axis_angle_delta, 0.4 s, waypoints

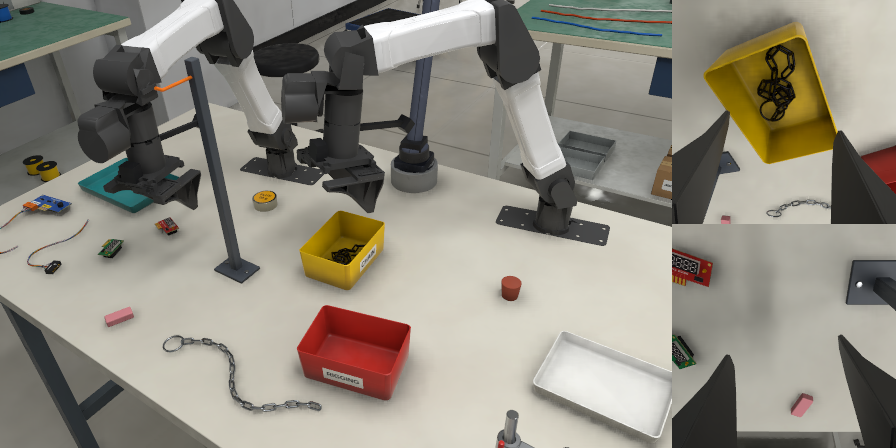R 399 -298 127, 2 -1 -100, -4 100 -1, 75. L 279 7 131, 11 -9 -99, 61 80 -1, 75. Camera 1043 394 674, -71 -41 -57, -45 89 -7

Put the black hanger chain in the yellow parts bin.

right position: 0.0 0.0 0.0
left position: -0.4 0.4 1.0; rotation: 0.73 0.69 0.04 0.3
